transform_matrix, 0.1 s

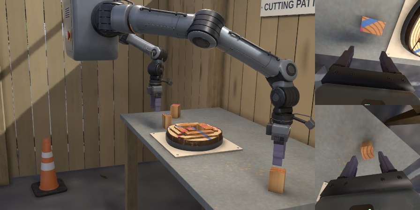R 506 -588 115, 0 0 -100, -74 -67 0, 62. L 379 232 117, 0 0 -100, -7 -100 0, 77. Base. Camera -254 -1421 520, 36 91 -21, 93 -36 1
right matrix: 0.674 -0.739 0.000 0.506 -0.739 -0.674 -0.003 -0.588 0.002 0.002 -1.000 0.115; gripper: 0.062
left matrix: 0.998 -0.068 -0.002 0.379 -0.068 -0.998 -0.002 0.232 -0.001 0.002 -1.000 0.117; gripper: 0.077
base: 0.000 0.000 0.000

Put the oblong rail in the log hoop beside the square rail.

left matrix: 0.991 0.132 -0.001 0.388 0.132 -0.991 -0.002 0.231 -0.001 0.002 -1.000 0.118; gripper: 0.057
